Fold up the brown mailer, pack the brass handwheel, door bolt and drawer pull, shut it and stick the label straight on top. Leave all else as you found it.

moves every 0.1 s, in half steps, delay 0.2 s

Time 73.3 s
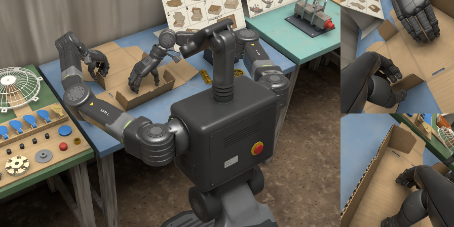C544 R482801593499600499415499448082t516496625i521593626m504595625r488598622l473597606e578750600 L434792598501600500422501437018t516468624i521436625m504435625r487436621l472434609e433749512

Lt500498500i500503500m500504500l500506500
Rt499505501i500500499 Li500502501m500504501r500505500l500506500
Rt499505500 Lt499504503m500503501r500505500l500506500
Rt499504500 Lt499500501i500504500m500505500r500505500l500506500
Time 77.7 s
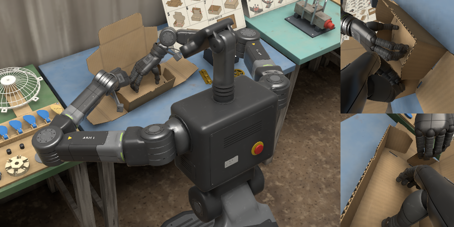C544 R482794593499600499415498448084t515498625i521596625m504597625r488598622l473597606e579747600 L451790577460576552422501438000t518459624i517447624m503448625r488455618l472450610e415757470

R558448513472494520500
R563466526472494520500
R564482536472494520500
R562492543470494521500
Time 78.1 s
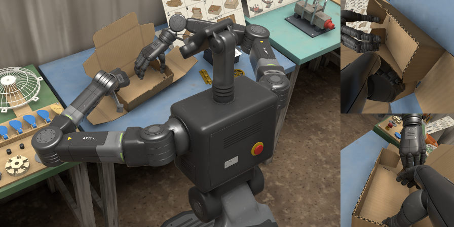C544 R489781593489598486417483446085t515497625i521597625m504597625r488598622l473597606e588747601 L451790577460576551422501438000t518459624i517447624m503449624r488457617l472450610e415757470

R558502544470494521500e539534491
R553506543474494518500
R535506528482496511500
hold
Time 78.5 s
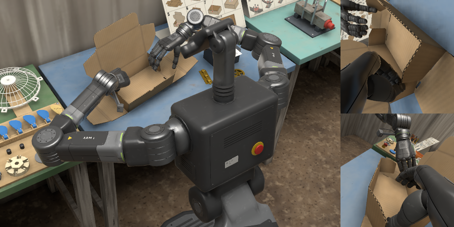C544 R502779600474591466424460449085t515497625i521597625m504597625r488598622l473597606e599755599 L451790577460576551422500438000t518459624i517447624m503449624r488457617l472450610e415757470

R500500500
hold
Rl500498501
Rt517508501i501508498m500504500
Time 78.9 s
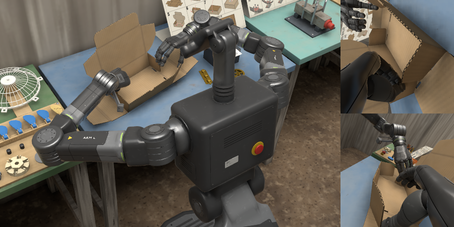C544 R507779603470586459428452451085t515497625i521597625m504597625r488598622l473597606e601757598 L451790577460576551422500438000t518459624i517447624m503449624r488457617l472450610e415757470

Rt546535495i502521492m500514499r499509499l499502500
Rt557564478i504532484m500533494r498520496l495510495
Rt535581459i505535476m500548480r496535486l492517489
Rt495574456m501532484r496530484l490523481
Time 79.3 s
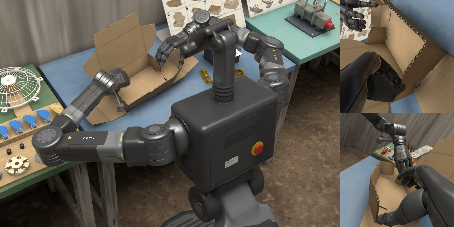C544 R507779604470586459428452451083t536507626i522607622m504603625r487600621l472597606e601757598 L451790577460576551422500438000t518458624i517447624m503450624r489458617l472450610e415757470

Ri502511489m501514489r498518487l493515486
Rt481519489i500504495m500508492r499509492l496508491
Rt491506497i500502498r499508492l498503496
hold
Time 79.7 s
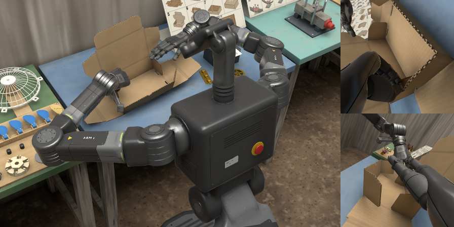C544 R507779603471586459428452451031t565598577i527641599m505647608r483637605l462618591e601757598 L451790577460576551422500438000t518459624i517447624m503450624r489457617l472450610e415757470

Rl499503496
hold
R499500498 L495522497493498496500
R509508487500504500500 L498522501490498501500
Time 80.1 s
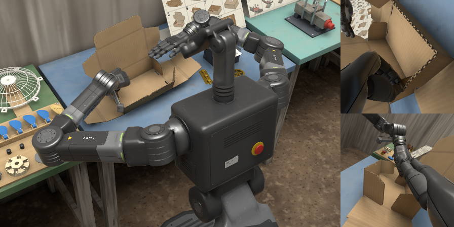C544 R507779603470586459428452451029t555604574i527643597m504653602r482645598l461619590e601757598 L451790577460576551422500438000t518459624i517447624m503450624r489457617l472450610e415757470

R518516476500508500500 L501522504487498506500
R525520470500510500500 L505520505486498508500
R525520470500512500500 L503520503486498510500
R525520470500512500500 L503518503486498510500
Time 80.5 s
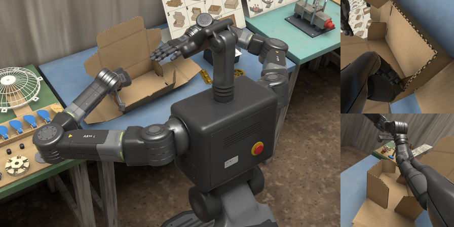C544 R509782600469586460426452453029t555604574i527643597m504653602r482645598l461619590e605758597 L452790577456576548422494438000t518458624i517447624m503450624r489458617l472450610e415756473

R523518471500510500500 L502516501486498510500
R513512480500506500500 L500514500
L498514499494498500500
hold
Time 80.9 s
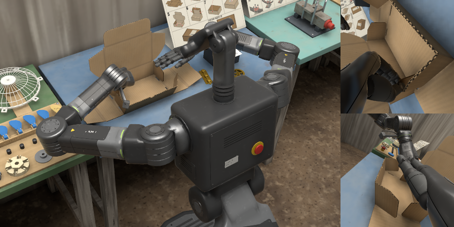C544 R514786594466586463422452460029t555604574i527643597m504653602r482645598l461619590e617760593 L454791578448574544423483438000t518458623i516446625m503450624r489458617l472450610e417755480

hold
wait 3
R497498497
hold
hold
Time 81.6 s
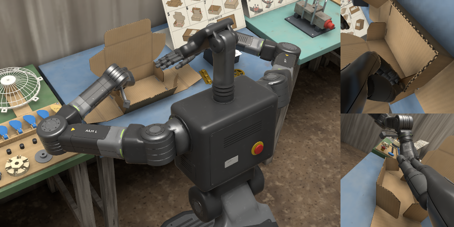C544 R514786594466586463422452460029t555604574i527643597m504653602r482645598l461619590e617760593 L454791578448574544423482438000t518458623i516446625m503450624r489458617l472450610e417755480

hold
Re501486504
Re502472506
Re502462508
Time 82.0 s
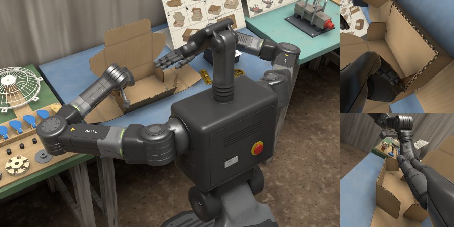C544 R514786594466586463422452460029t555604574i527643597m504653602r482645598l461619590e617760593 L454791578448574544423482438000t518458623i516446625m503450624r489458617l472450610e417755480

Re502464506
Re500468506
Re499466504
Re499472504
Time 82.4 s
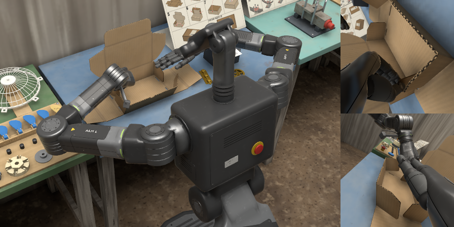C544 R514786594466586463422452460029t555604574i527643597m504653602r482645598l461619590e618753594 L454791578448574544423482438000t518458623i516446625m503450624r489458617l472450610e417755480

hold
R499500498
L495512497
hold
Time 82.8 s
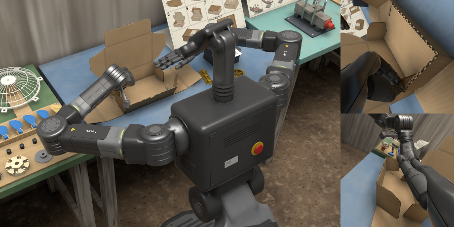C544 R514786594466586463422452460029t555604574i527643597m504653602r482645598l461619590e618748595 L454791578448573544423482439000t518458623i516446625m503450624r489458617l472450610e417755480

hold
R499524498
R501548498e496542495
R501560498e496554493
R502558499
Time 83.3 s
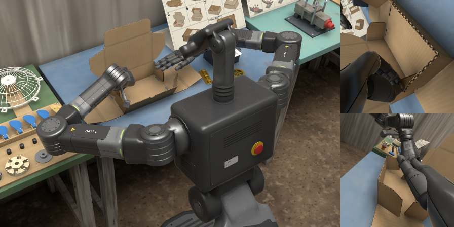C544 R514791594466586463422452460029t555604574i527643597m504654602r482645598l461619590e617752595 L454791578448574544423482438000t518458623i516446625m503450624r489458617l472450610e417755480

R499546498 Lt501471484i503518492
R496532501
R489516507
R483506513
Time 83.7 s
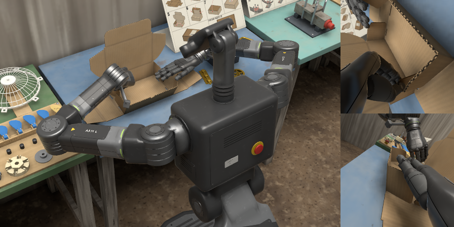C544 R514801594466586463422452460029t555604574i527643597m504654602r482645598l461619590e617757594 L454791578448574543423482438000t519458623i520446625m503450624r489458617l472450610e417755480

R478500517
R479502514
R479504514l498503496
R479504514l498503496e474516503
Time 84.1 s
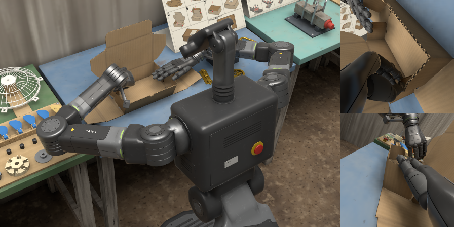C544 R511802597466586463422452460029t556604574i527643597m504654602r482645598l462619590e613759595 L453791578448574543423483438000t521458624i522446625m503450623r489459617l472450610e417755480

R481506514l497503495
R482510511l497503495 Li497519491m501505498
R488514508499500498500l497501497
R494518502l497503495
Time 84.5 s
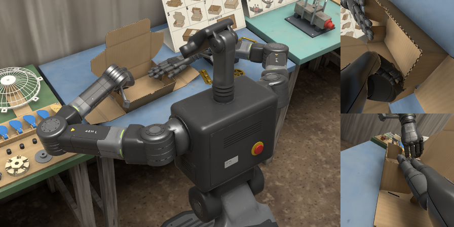C544 R507803600465586463423451459029t556604574i527643597m504654602r482645598l462621587e608762596 L453791578448574543423483438000t521458624i522446625m503450623r489459617l472450610e417755480

R500518500t499499502l496502494 Lt497470484i495520490r499494504
hold
Rl497501496
Rl500501500
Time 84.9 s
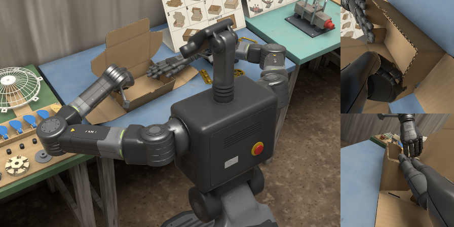C544 R505804601465586463423451460027t554606572i527643597m504654602r482645598l459624582e605763596 L453791578448574543423483438000t521459624i523446625m504451624r489459617l472450610e417755480

Rt501497504l501501500
Rt501497505l502499502
R499508498507494502500t501497505l501499502
R494506502509488504500t501497505l501498504
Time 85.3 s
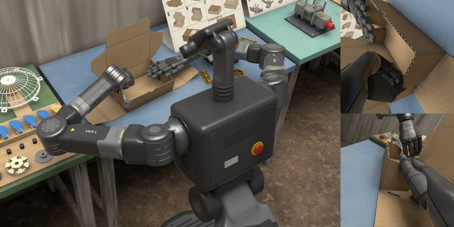C544 R505804601465586462422451460027t553606572i527643597m504654602r482645598l459625581e605763596 L453791578448574543423483438000t521459624i523446625m504451624r489459617l472450610e417755480

R491504505512486505500t502496506
R491504505512488505500t503496505
R494506508509492504500l500500499 Li497521489r499495503
R496508509504496501500t503496504l500501498
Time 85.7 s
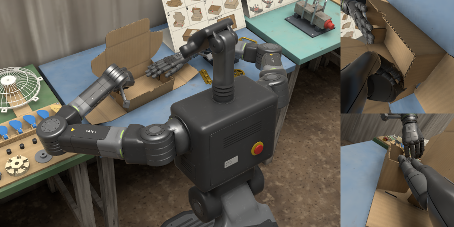C544 R503803603465586464427451452029t554605575i527643597m504654602r482645598l460623585e602763597 L453791578448574543423483438000t521459624i523446625m504451624r489459617l472450610e417755480

R496510509t504496503l500500499
R496512509l500500501 Li499520491r499496503
R496512509t504497502
R498512509t505497502
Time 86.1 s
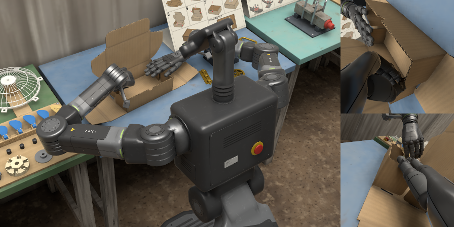C544 R502803605465587464429451450030t554603576i527643597m504654602r482645598l460624584e598763597 L453791578448574543423483438000t521458623i520446625m504451624r489459617l472450610e417755480

R501512504501500498500l500500499
R504512499498500494500
R505512496496500493500t502499501
R505514496494500493500
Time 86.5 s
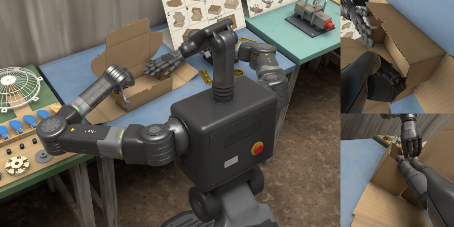C544 R502804607466587464428451450031t557602576i527643597m504654602r482645598l461624584e596763597 L453791578448574543423483438000t521458623i520446625m504450624r489459617l472450610e417755480

Rl498499501 Lt497471485m501506497r499497503
R503514497496500495500
Rt501499500l497498501
Rt501500500l497498501
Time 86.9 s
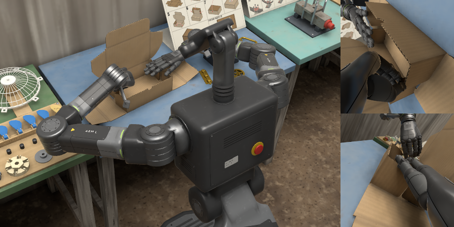C544 R502804606467586462428451451031t558602576i527643597m504654602r482645598l461625583e596764597 L454791578448574543423482438000t521458624i520446625m504450624r489459618l472450610e417755480

Rt500501500
Rl498497501
Rl498498501
Rt498501500l498500498 Lt496471485m501505497r500497502
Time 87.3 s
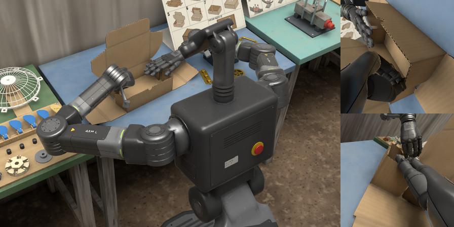C544 R502804606467586462428451450031t559602575i527643597m504654602r482645598l460624583e596764597 L454791578448574543423482438000t521458624i520446625m504450624r489459618l472450610e417755480

Rt499500501l498500498
Rt498500501l499498501 L495510495498498494500
Rt500499502l500498503 L489506491504500484500m500504498
Rt500499502 L484502486509500479500
